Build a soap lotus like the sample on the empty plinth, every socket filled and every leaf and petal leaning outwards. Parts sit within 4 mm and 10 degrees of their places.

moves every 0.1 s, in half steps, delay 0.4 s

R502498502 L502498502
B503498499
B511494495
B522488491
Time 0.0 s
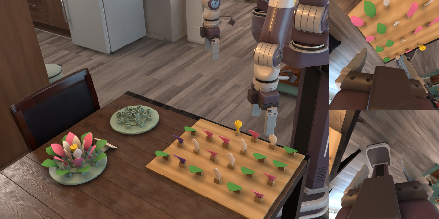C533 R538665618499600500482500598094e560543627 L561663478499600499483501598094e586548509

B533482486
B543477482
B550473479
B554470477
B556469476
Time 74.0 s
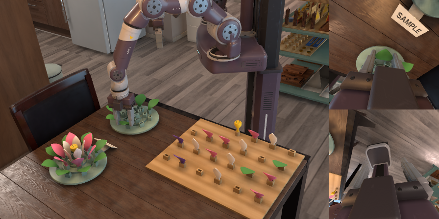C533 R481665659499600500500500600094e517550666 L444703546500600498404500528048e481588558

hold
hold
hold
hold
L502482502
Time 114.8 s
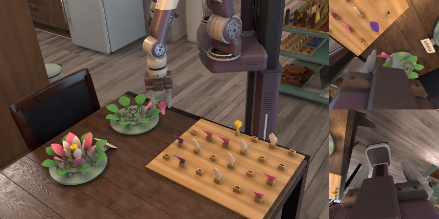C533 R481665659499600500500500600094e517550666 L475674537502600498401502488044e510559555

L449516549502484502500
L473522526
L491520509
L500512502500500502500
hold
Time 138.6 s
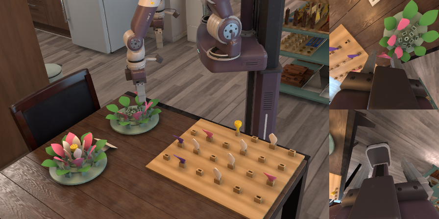C533 R481665659499600500500500600094e517550666 L457674552500600498487502599044e499563564

L443516549502514502500
L471522527
L491520509
L500512502
hold
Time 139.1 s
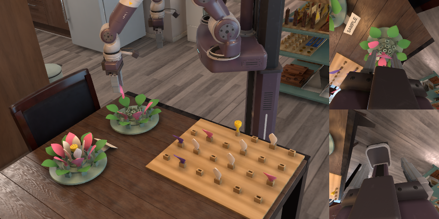C533 R481665659499600500500500600094e517550666 L435676571500600499513501599044e487571573

L502498500
hold
L502500500
L502510500
L502522502
L502538502500500502500
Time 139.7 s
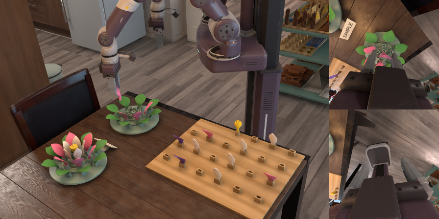C533 R481665659499600500500500600094e517550666 L434678571499600499513501599044e486573574

L502550502
L502550500
L502542500
L502530500
L502518500
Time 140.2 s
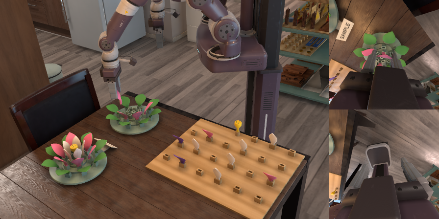C533 R481665659499600500500500600094e517550666 L434687572499600499513501599044e483578574

hold
hold
hold
L504502500
L504506500
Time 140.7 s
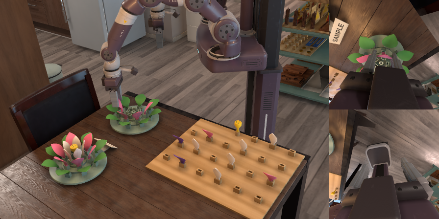C533 R481665659499600500500500600094e517550666 L434693572498600499513501599044e480583574

L502510500
L500512500498500500500
L502514500
L502516500
L502514500
L502508500
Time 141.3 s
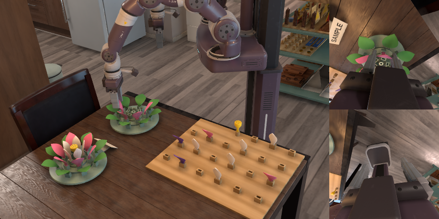C533 R481665659499600500500500600094e517550666 L434696572498600499513501599044e479584574

hold
L502500500
hold
hold
L502500500500500500510
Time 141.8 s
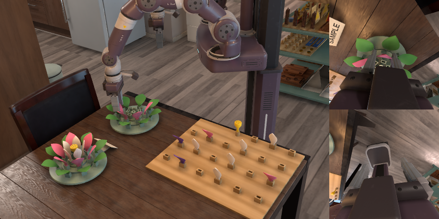C533 R481665659499600500500500600094e517550666 L434699572498600498513502599044e478587574

hold
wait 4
L502482500
L502462498
L513438489500498500500
L528428477500494500505
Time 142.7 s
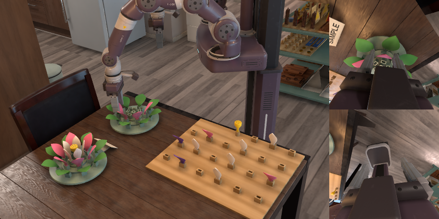C533 R481665659499600500500500600094e517550666 L434699572499600498513502599054e478587574

L555446449500478500500
L580476425502462498500
L595494417502454498500
L599500417500454498500
L602502422498456498500
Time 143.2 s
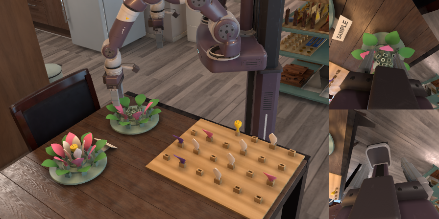C533 R481665659499600500500500600094e517550666 L440686566498600498506502600059e486575571

L606502426500458498500
L609502432500460498500
L613500437500462498500
L614500443498462498500
L618502447498464498500
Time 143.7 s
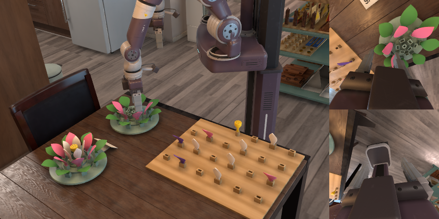C533 R481665659499600500500500600094e517550666 L466686544499600500466500594059e498568557

L619502453498464498500
L623500460500464498500
L622500468500468498500
L619504475500472498500
L598512483498480496500
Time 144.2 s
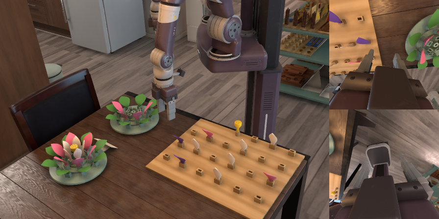C533 R481665659499600500500500600094e517550666 L495686529499600500437499577059e514564546

L571522489498488496500
L539524494
L514520497
L502512500
hold
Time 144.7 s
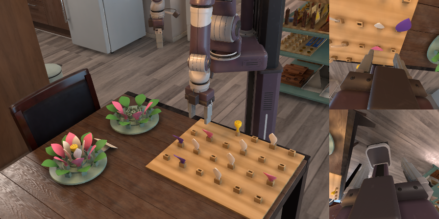C533 R481665659499600500500500600094e517550666 L522689522499600500421499562059e529564537

hold
hold
L500510502
L500524502498500502500
Re502500500 L500536502e497534492
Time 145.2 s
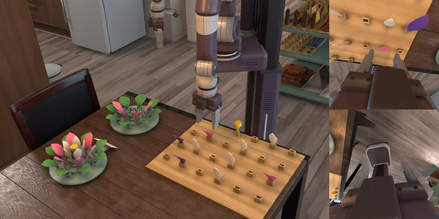C533 R481665659499600500500500600094e517550666 L524692522500600500421500562059e529566535

Re502498500 L502538500498500500500e500540500
Re498500500 L502534502e500536502
Re496498500 L500526502e498528502
L500514502e498516502
Le500504502
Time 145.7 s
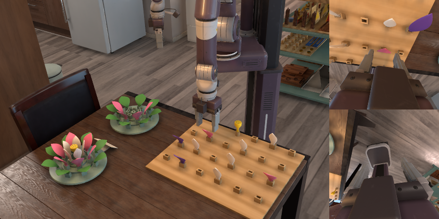C533 R481665659499600500500500600094e517550666 L524698522500600499421500562059e529573533

L502498500
L502498500500500500460
L500498500500500500460
L500498502500500500460
L500498502498500500490
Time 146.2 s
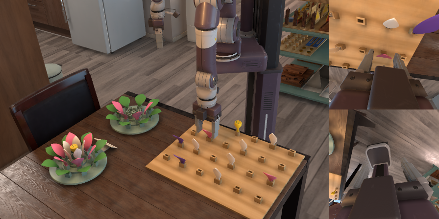C533 R481665659499600500500500600094e517550666 L524703522500600499421501562059e528577533

L502498500498500500490
L502498500500500500490
hold
hold
hold
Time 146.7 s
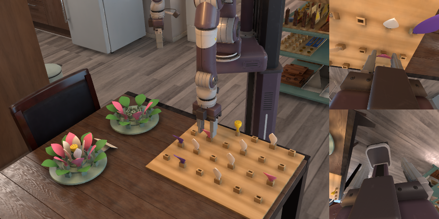C533 R481665659499600500500500600094e517550666 L524703522500600498421501562044e529577535

L500498502
hold
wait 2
L502482502
Re502500500 L502460502e500462496
L500434502
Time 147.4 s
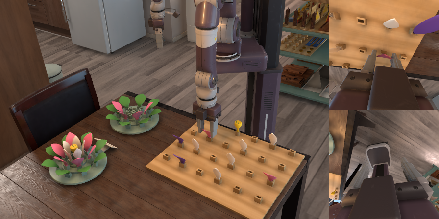C533 R481665659499600500500500600094e517550666 L524703522501600499421501562044e529577534

L496418502
L471408507500506500500
L442410514500516500500
L409438525502538500500
L384472535504558500500
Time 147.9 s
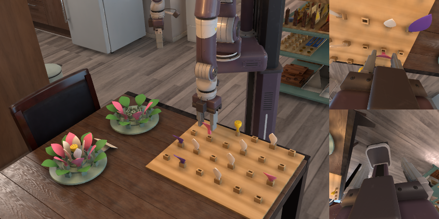C533 R481665659499600500500500600094e517550666 L523691522500600498421501562044e529565536

L375490544504570502500
L376494552502572502500
L381492563502572502500
L386492573502572502500
L392492580504574502500
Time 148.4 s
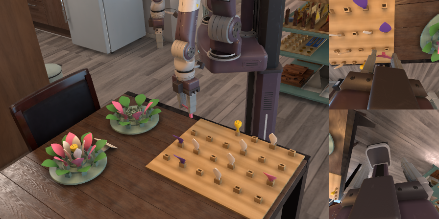C533 R481665659499600500500500600094e517550666 L499677529501600498450502587044e520557551

L397492586504576502500
L405494591504578502500
L414494594502580502500
L426492595502580502500
L439490592502580500500
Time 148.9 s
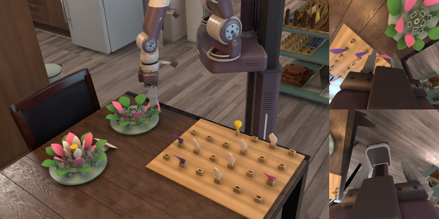C533 R481665659499600500500500600094e517550666 L467675550500600498522502598044e505559562

L447492587502580500500
L454494582504576500500
L463504573504558500500
L470514561502538502500
L482522536
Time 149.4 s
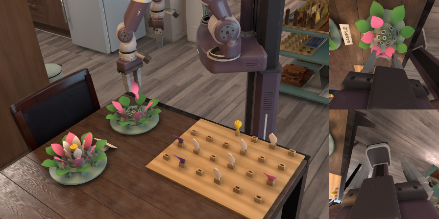C533 R481665659499600500500500600094e517550666 L451674572500600498577501564044e496563575

L495520514
L502512502502502500500
L502502500500502500500
hold
hold
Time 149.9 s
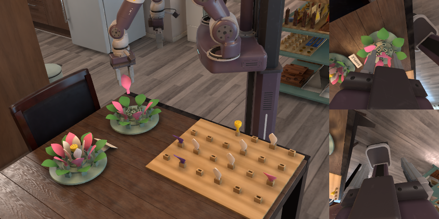C533 R481665659499600500500500600094e517550666 L444678584499600500592501538044e491568581

L502510500
L502522500500500502500
L502538498502502504500
L502550500
L502552500
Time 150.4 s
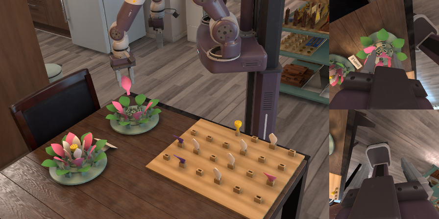C533 R481665659499600500500500600094e517550666 L444680584499600499593501538044e490569581

L502544500
L502528500
L502516500
L502506500
hold
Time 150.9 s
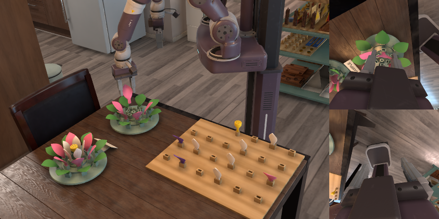C533 R481665659499600500500500600094e517550666 L444691584498600500593502537044e485576581

L502498500
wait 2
L502502500500498500500
L502506500
L502508500500498502500
L502510500
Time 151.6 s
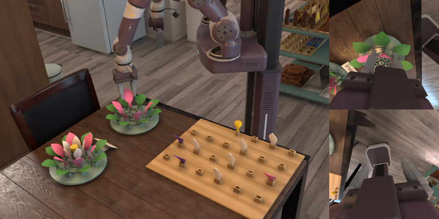C533 R481665659499600500500500600094e517550666 L444693584498600500593502537044e484578581

L502514500
L502518500
L502514500
L502508500
L502504500
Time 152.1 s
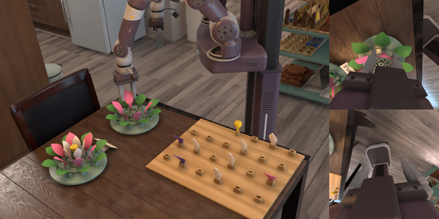C533 R481665659499600500500500600094e517550666 L444696584497600500592503538044e483580581

hold
hold
L502498500500500500510
hold
hold
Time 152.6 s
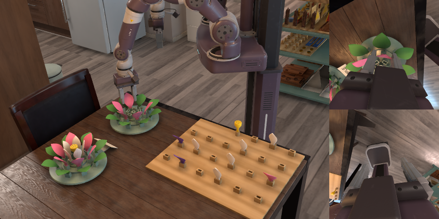C533 R481665659499600500500500600094e517550666 L444699584497600500592503538044e482582581

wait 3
L500482500
L502464498
L515440487
L533430471500496500504
L558446445500488498500
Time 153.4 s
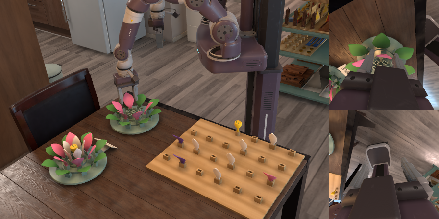C533 R481665659499600500500500600094e517550666 L444699584497600500592503538054e482581581

L580474421500476498500
L591492410500464498500
L593498409498454498500
L593500409498450498500
L593500411498450498500
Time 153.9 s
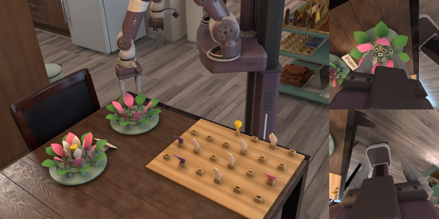C533 R481665659499600500500500600094e517550666 L453685576497600500590503544058e493568574

L593500411498448498500
Re502500500 L595500409500448498500e539490433
L595502409500450498500
L593502411498450498500
L593502411498448496500
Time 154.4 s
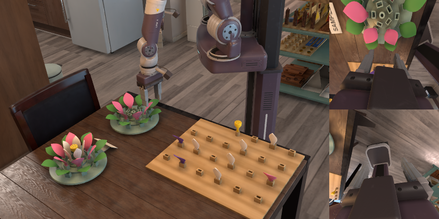C533 R481665659499600500500500600094e517550666 L476685552497600499564502576058e504563559

L593500411498448496500
L593500409498448498500
L595500409498450498500
L595500409498450498500
L593500409498448496500
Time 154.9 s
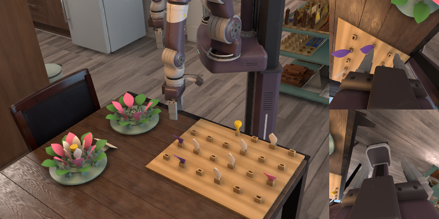C533 R481665659499600500500500600094e517550666 L503686525499600500519500598058e518562542

L593500409498448496500
L593502409498448498500
L593502409498450498500
L593500411500450498500
L593500411500448498500
